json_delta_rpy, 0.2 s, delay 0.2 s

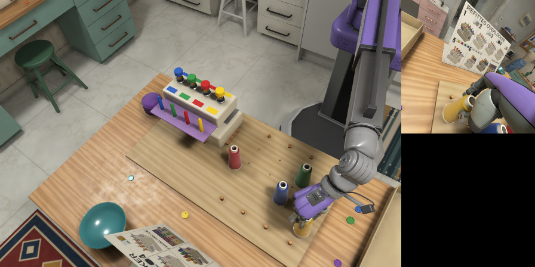R 857 204 124, 0 0 -100, 88 -48 0, 28, tips 15 25 122, 24 67 123, 6 68 122, -8 28 65, -17 31 56. Base. Camera 1230 266 1037, -37 -45 -81, -65 75 -11

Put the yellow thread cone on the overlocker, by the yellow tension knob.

{"arm": {"position": {"x": 0.4, "y": -31.3, "z": 30.6}, "grip": 0.14}}
